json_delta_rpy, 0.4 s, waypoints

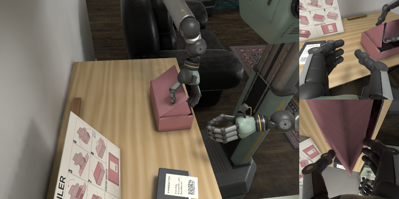R 382 76 158, 22 33 -92, -97 4 -22, 63, tips 0 -42 145, 23 39 147, 0 39 147, -23 39 147. L 323 250 180, 87 -33 -36, -40 -91 -13, 24, tips 0 22 145, 23 -20 146, 0 -20 146, -23 -20 147. Base. Camera 682 701 852, -17 -68 -72, -98 21 3

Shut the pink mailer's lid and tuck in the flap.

{"right": {"position": {"x": -11.8, "y": 0.9, "z": -24.3}, "rotation": {"roll": -0.9, "pitch": -12.7, "yaw": 0.1}, "grip": 0.49, "thumb": {"thumb_x": 0.0, "thumb_y": 1.4, "thumb_z": 0.1}, "index": {"index_x": 0.0, "index_y": -2.9, "index_z": -1.0}, "middle": {"middle_x": 0.0, "middle_y": 0.3, "middle_z": 0.0}, "ring": {"ring_x": 0.0, "ring_y": 0.6, "ring_z": -0.1}}, "left": {"position": {"x": 5.4, "y": 75.5, "z": -13.9}, "rotation": {"roll": 34.0, "pitch": -10.0, "yaw": -6.6}, "thumb": {"thumb_x": 0.0, "thumb_y": 0.3, "thumb_z": -0.4}, "index": {"index_x": 0.0, "index_y": -0.1, "index_z": 0.0}, "middle": {"middle_x": 0.0, "middle_y": -0.1, "middle_z": 0.0}, "ring": {"ring_x": 0.0, "ring_y": -0.3, "ring_z": 0.1}}, "base": {"forward": -0.1, "left": -0.1, "turn_left": 0.0}}
